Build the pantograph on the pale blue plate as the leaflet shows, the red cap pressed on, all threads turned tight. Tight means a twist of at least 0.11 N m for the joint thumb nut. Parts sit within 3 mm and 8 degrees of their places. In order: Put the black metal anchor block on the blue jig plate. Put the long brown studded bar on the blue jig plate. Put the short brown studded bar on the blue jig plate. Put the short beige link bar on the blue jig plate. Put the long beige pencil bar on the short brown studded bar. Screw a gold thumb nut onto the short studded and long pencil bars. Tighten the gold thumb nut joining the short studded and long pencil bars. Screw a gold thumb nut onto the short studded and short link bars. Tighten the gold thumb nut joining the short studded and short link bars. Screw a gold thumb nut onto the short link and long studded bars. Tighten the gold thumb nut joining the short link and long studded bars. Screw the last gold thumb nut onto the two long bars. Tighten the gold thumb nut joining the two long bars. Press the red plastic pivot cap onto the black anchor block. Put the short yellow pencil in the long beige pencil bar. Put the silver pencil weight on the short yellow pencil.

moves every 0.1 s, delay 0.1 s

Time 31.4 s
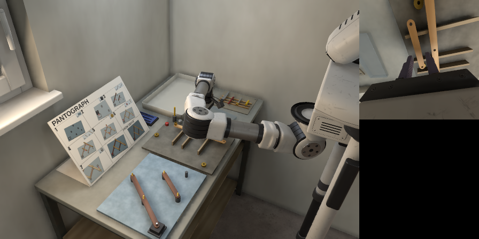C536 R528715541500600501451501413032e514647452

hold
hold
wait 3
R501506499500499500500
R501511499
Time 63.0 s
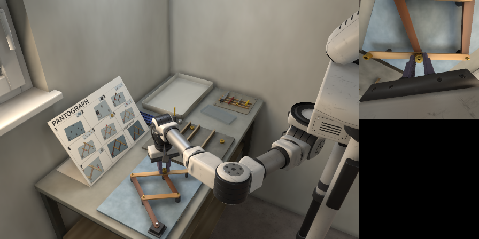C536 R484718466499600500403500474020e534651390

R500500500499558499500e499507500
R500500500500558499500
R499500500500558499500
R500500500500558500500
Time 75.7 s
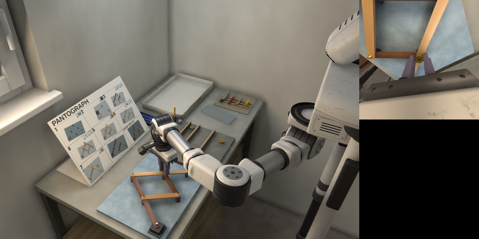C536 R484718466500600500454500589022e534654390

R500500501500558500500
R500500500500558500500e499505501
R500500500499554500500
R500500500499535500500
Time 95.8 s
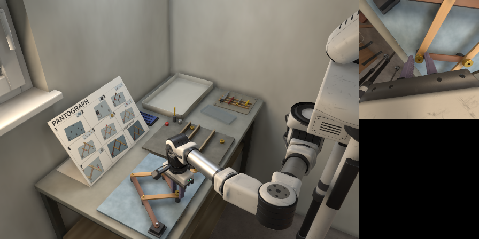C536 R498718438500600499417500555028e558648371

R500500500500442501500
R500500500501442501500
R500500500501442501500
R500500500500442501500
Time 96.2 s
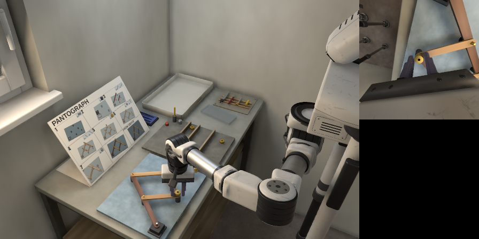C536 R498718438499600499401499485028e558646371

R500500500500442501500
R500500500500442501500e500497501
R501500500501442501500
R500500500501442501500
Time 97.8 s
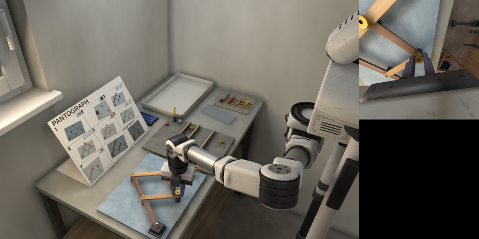C536 R498718438499600500591501458021e558637373

R500500500499558499500
R500500500500558499500e500511497
R500500500500558499500
R500500500500558499500
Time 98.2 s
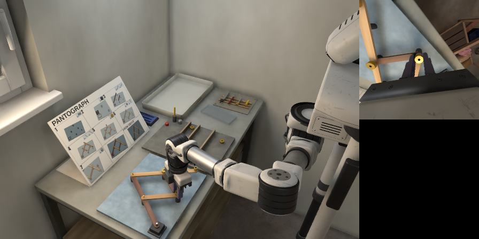C536 R498718438499600500531500405021e558641372

R500500500500558499500
R500500500500558500500
R500500500500558500500
R500500500499558499500
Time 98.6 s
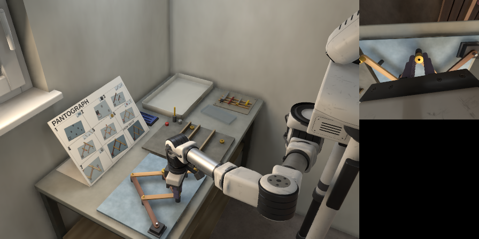C536 R498718438499600500450499413021e558644371

R500500500499558499500e499508499
R500500500500558499500
R500500499500558499500
R500500499500558499500
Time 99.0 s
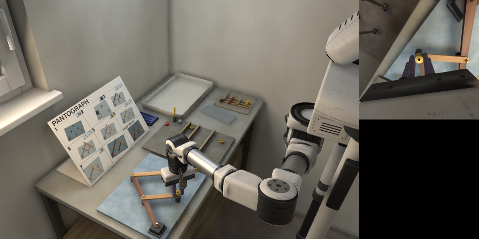C536 R498718438499600500405499469021e558646371

R500500500500558500500
R500500500500558500500
R500500500499558499500
R500500500499558499500
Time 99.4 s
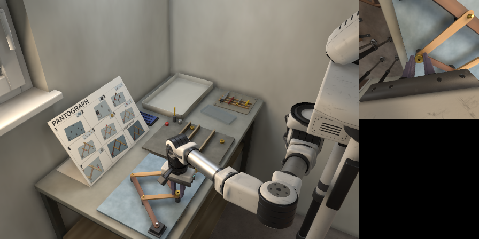C536 R498718438499600500419499558021e558649370

R500500500499558499500
R500500500500558499500
R500500500500558499500
R500500500500557499510e500506499
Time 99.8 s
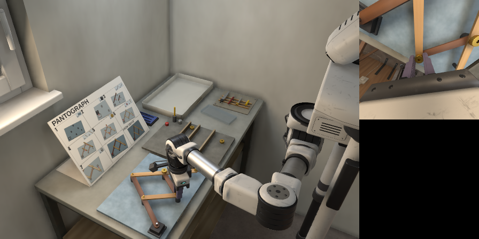C536 R498718438499600499478500598021e558650370

R500500500499553500507
R500500500499543500500
R500500500500508500500
R500500500500472500500
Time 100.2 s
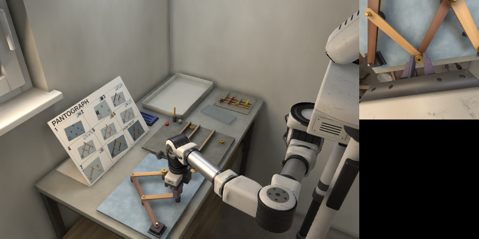C536 R498718438499600499552501585028e558651370

R500500500500450500500
R500500500500444501500e500499500
R500500500500442501500
R500500500501442501500
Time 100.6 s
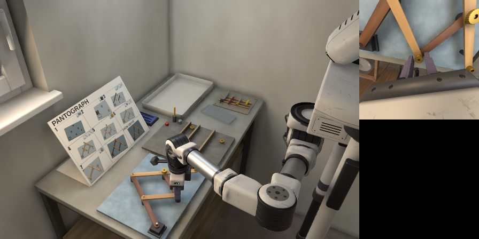C536 R498718438499600499485501599028e558651370

R500500500501442501500
R500500500500442500500
R500500500500442500500
R500500500500442501500
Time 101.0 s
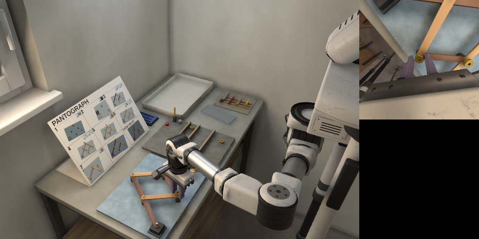C536 R498718438499600499423500564028e558649370

R500500499500442501500
R500500500501442501500
R500500500501442501500
R500500500500442501500
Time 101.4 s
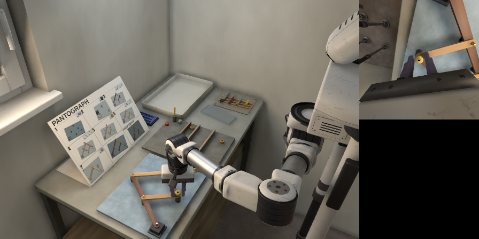C536 R498718438499600500403499475028e558646371

R500500500500442501500e500495501
R500500500500442501500
R500500500501442501500
R500500500501442501500
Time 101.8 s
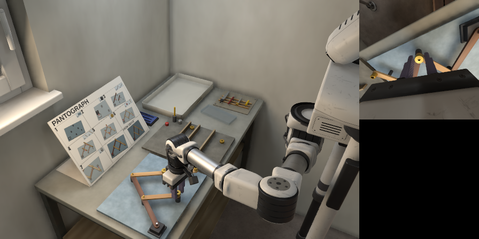C536 R498718438499600499453499412028e558643371

R500500500500442500500
R500500500500442500500
R500500500500442501500e500495501
R501500500500442501500
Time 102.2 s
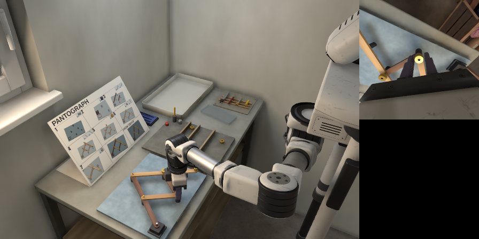C536 R498718438500600499524499403028e557641372

R500500500500442501500
R500500500500442501500
R500500500501442501500
R500500500501443501492
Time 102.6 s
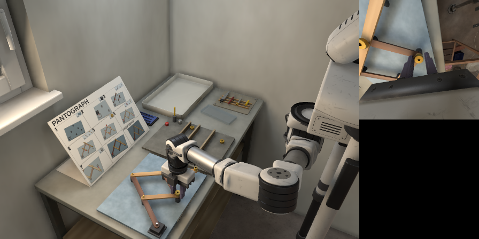C536 R498718438499600499588500453028e558638373

R500500500500447500500
R500500500500454500500
R500500500500472500500
R500500500500489500493
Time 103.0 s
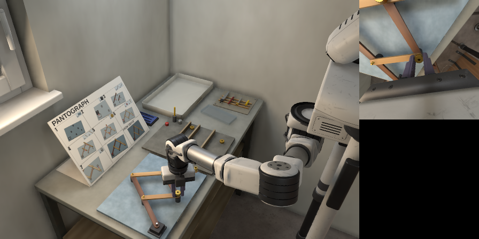C536 R498718438499600499595501532020e558633375

hold
hold
R500500500500501500500
hold
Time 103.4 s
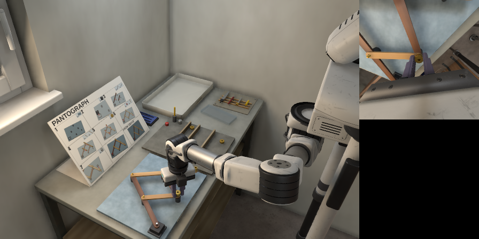C536 R498718438499600499594501535020e557633375

hold
R500500500500523500500
R500500500500546500500e501511496
R500500500500556499500
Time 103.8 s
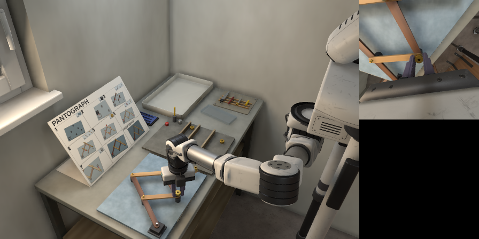C536 R498718438499600499600501504020e558635374

R500500500500557499500
R500500500500558499500
R500500500500558499500
R500500500499557499500
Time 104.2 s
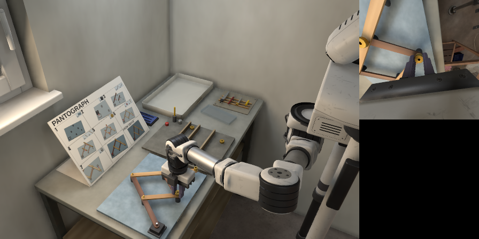C536 R498718438499600500571500429020e558639373

R500500500499557499500
R500500500500557499500e500511497
R500500500500557499500
R500500500500557499500
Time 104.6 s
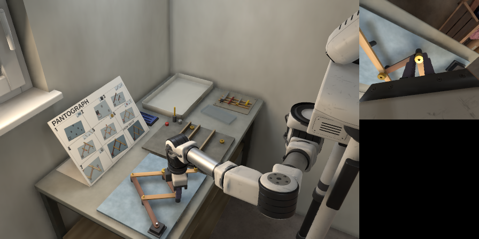C536 R498718438499600500497500400020e558643372

R500500500500558499500
R500500500500558499500
R500500499500557500500
R500500499499557500500
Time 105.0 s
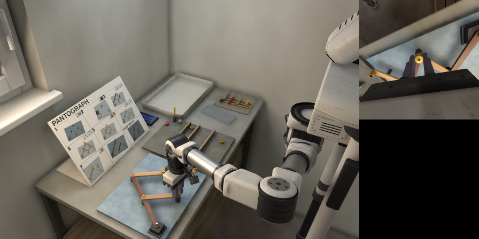C536 R498718438499600500431499428020e558645371

R500500499499557499500
R500500499499558499500
R500500499499558500500
R500500499499557500500e500507499
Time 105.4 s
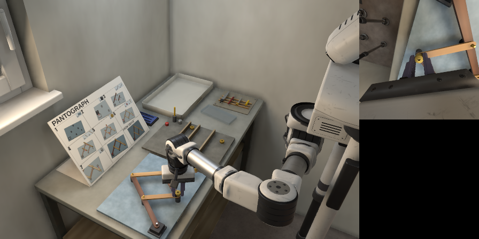C536 R498718438499600500400499502020e558647371

R499500499499557499500
R499500499500557499500
R499500499500558499500
R499500500499558500500
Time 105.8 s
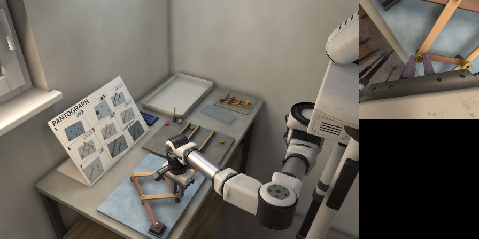C536 R498718438499600500440500580021e558650370

R500500500499558500500
R501500500499558499500
R500500500500554499500
R500500500500535499500
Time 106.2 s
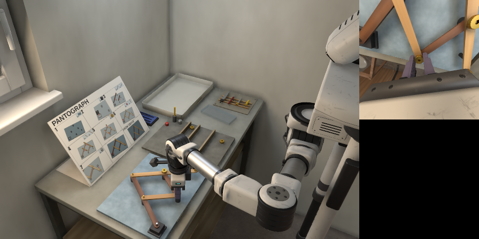C536 R498718438499600500508501600021e558650370

R500500500500515500500
hold
hold
hold
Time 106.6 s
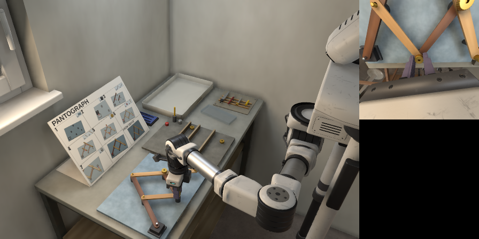C536 R498718438499600500530500596021e558651370

R500500500499521500500e500505499
R500500500499540500500
R500500500500532500500
R500500500500513500500
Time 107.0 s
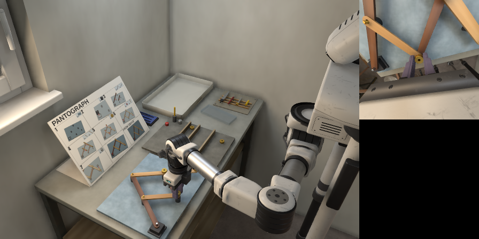C536 R498718438499600500562501578020e558653370

hold
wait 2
R500500499500500500510
hold
hold
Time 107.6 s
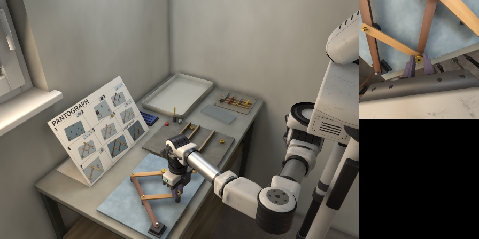C536 R498718438499600500564501577021e558653370

hold
hold
hold
R501494502500498500500
R503483506500496500500
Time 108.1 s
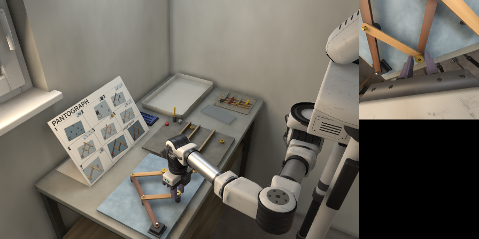C536 R498718438499600500563501578030e558652370

R510476516500490500500
R519478530500481500500
R525484541500475500506
R527489545500473499500
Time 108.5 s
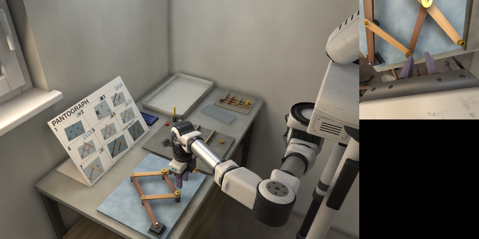C536 R503710447499600500547501588030e556648371

R528493546500473499500
R529495547500473500500
R529497547500472500500
R529498547501472500500
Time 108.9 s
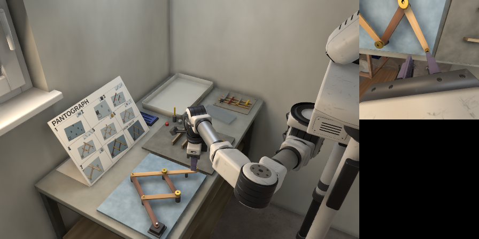C536 R517707469500600499505501600036e544640383

R528500547501472500500
R528501547501473500500
R528502547501473500500
R529503547501472500500
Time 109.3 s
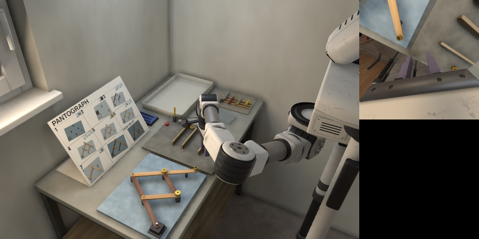C536 R527707486500600499471501596036e535636394

R529505547501472500500
R528507547501472500500
R527509545501473500500e479502553
R526511543501474500500e480513552
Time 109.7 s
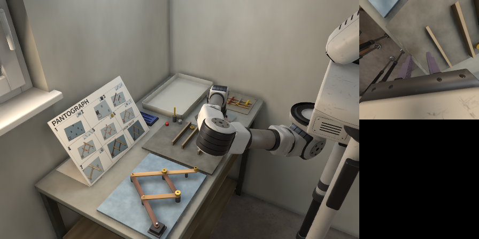C536 R539709506500600500436500577036e524632415

R523514538501476500500e484515547
R518517531501479500500e490509541
R512518521501485500500
R507517511500492500500
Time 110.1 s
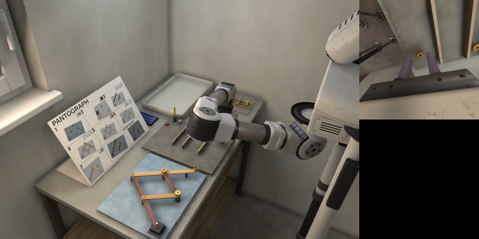C536 R548716521500600500414500551036e517637438

R502514504500497500500
R501508501
R500503500
R500501500
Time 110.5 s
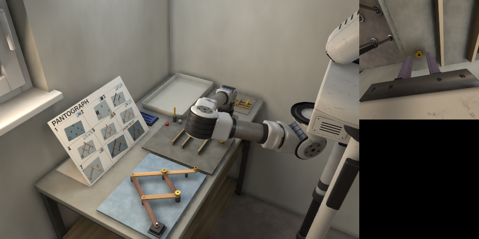C536 R549720522500600500413500549036e516639441

hold
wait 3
R500505500
R500510500501500500500
R500514501
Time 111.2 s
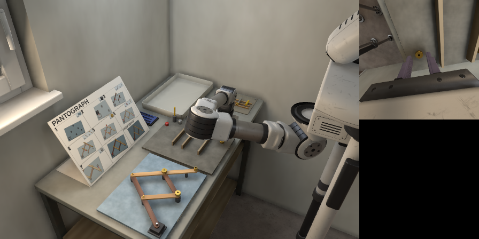C536 R549721522500600500413500549036e516639441

R500514501
R500510500
R500504500
hold
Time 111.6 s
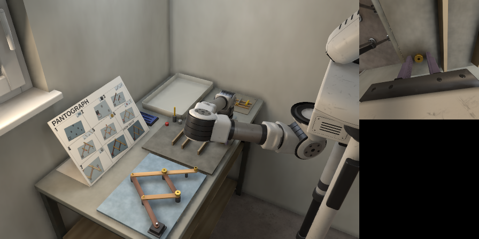C536 R549726522500600501413500549036e516642441

hold
R500500500500500500492
hold
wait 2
R500500500500500500492
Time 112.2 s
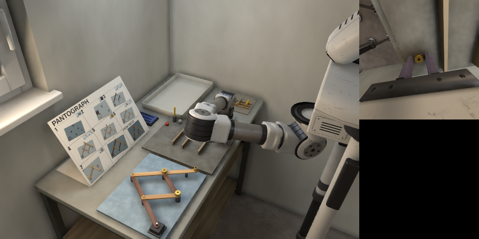C536 R549727522500600501413500549028e516642441

hold
R500500500500500500492
hold
R500500500500500500492
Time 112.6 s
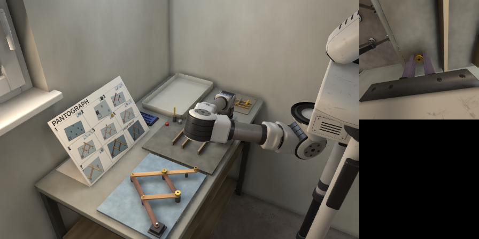C536 R549727522500600501413500549020e516642441

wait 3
R498488497500493500500
R494476493500483500500
R483471482500468500500
R473473472500455500500
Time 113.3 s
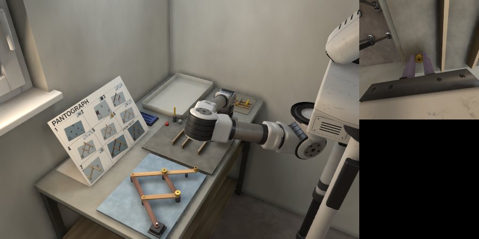C536 R548722521500600501408499539020e516639439

R467478465500449500500
R466483463500448500500e515498451
R465488462499448500500e514507452
R464491461499448500500e518499457
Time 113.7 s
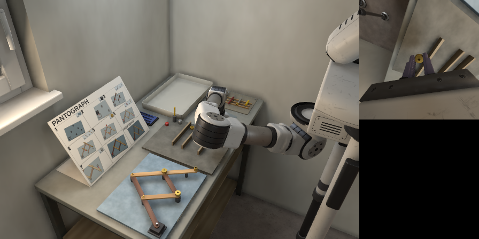C536 R534712506500600501407500462020e524634415

R463492461499447500500e522489462
R464493461500447500500e520503463
R464495461500448500500e518509465
R463496460499448500500e518502472
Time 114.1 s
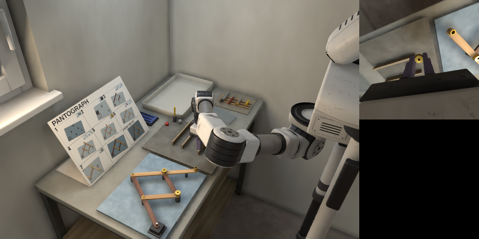C536 R520709491500600501451501413020e530633402

R463496460499448500500
R464497461499448501500
R464498461500448501500
R463499461500448500500e513503484
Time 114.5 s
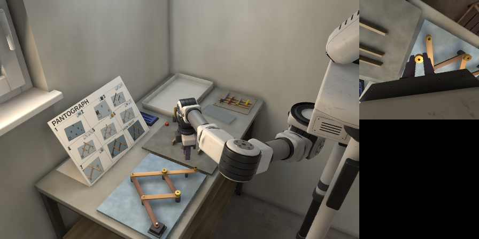C536 R503707473500600500533500406020e540631390

R463500461500448500500e509512485
R463501461500448500500e507509489
R464502461499447501500e506501493
R464502461499448501500e504497497
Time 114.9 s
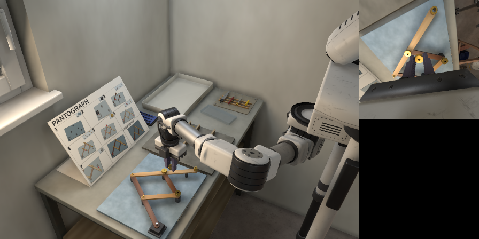C536 R487707456500600501589500454020e543634385

R464504462500449501500
R466506464500451500500
R470507469500457500500
R476508475500465501500
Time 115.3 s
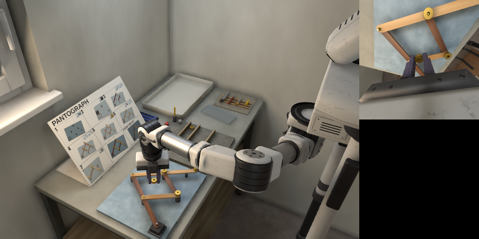C536 R473709441500600501597499525020e543634385

R484511483499478501500
R492512491499489500500
R497509497500496500500
R499505499
